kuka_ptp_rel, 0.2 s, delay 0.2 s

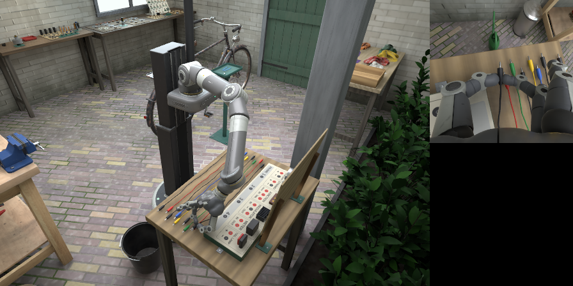R joints 17 84 -51 58 5 58 140, 504 -582 54, -34 -46 -82, -92 35 18, 5, tips 0 -17 158, 30 101 174, 0 11 160, -30 98 175. Torso joints 891. Base. Camera 973 -1177 1039, -43 68 -59, 84 54 1

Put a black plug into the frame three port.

PTP_REL {A1 0.95, A2 -2.80, A3 1.57, A4 0.98, A5 0.50, A6 1.21, A7 -2.76}
GRIP(0.0)
